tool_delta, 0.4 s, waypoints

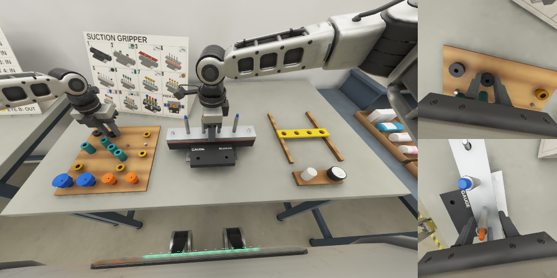R 7 343 299, 0 100 0, -5 0 100, 50. L -372 407 347, 0 100 1, 100 0 5, 28. Base. Head -3 52. Camera 426, 0 79 61, 100 0 0

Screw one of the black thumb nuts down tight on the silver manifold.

R500500487500500500511 L499513460500500500490 B500500500 E500500
